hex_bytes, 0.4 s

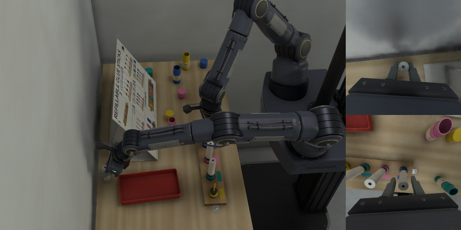R 149 1325 1031, 0 100 0, -24 0 97, 42. L -229 1369 878, -49 87 6, 12 0 99, 27. Base. Camera 1430, 1 77 64, 100 -1 0

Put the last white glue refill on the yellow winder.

8017FE7968008008009EC8248037A7800800800FFF800800800
